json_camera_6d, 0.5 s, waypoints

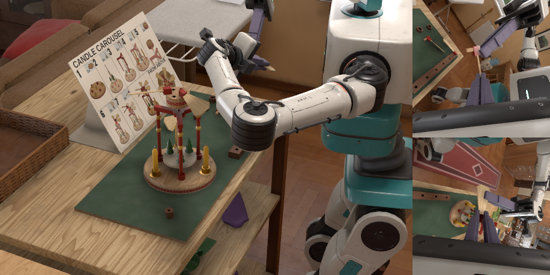R 123 -245 1865, -24 92 -30, -20 -35 -92, 11. L 151 -194 1827, 52 0 85, 51 -80 -31, 2. Base. Camera 1109, 0 -85 -53
{"right": {"position": [0.123, -0.245, 1.865], "rotation": [0.952, 0.157, -0.263, -0.196, -0.346, -0.917], "gripper": 0.011}, "left": {"position": [0.151, -0.194, 1.827], "rotation": [-0.682, -0.599, 0.420, 0.510, -0.801, -0.313], "gripper": 0.002}, "base": [0.000, 0.000, 0.000]}

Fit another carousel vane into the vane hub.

{"right": {"position": [0.123, -0.245, 1.865], "rotation": [0.952, 0.159, -0.262, -0.194, -0.346, -0.918], "gripper": 0.007}, "left": {"position": [0.151, -0.195, 1.828], "rotation": [-0.679, -0.601, 0.422, 0.511, -0.799, -0.316], "gripper": 0.032}, "base": [0.000, 0.000, 0.000]}
